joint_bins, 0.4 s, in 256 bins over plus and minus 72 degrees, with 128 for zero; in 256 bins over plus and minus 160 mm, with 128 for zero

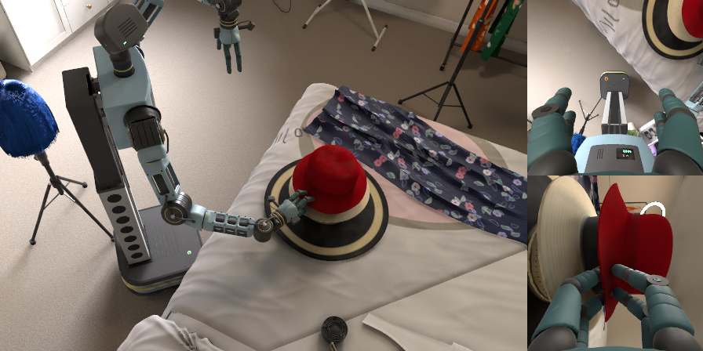R joints 3 28 21 72 -63 50 86, 578 -435 1011, 92 39 -3, 2 1 100, 0, tips 18 -11 131, 19 4 128, -19 4 128, -19 -8 130. L joints 142 9 -109 74 -39 97 -30, 412 -1 1349, 0 0 -100, 0 -100 0, 112, tips 19 66 131, 19 -66 131, -19 -66 131, -19 66 131. Torso joints 810. Camera 71 -1253 2389, 22 56 -80, 95 -32 4

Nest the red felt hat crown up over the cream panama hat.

128 128 128 129 127 127 129 0 128 129 127 128 130 131 128 129 132 128 129 126 128 128 128 128 128 128 128 255 128 128 128 128 128 128 128 128 128 128 128 128 128
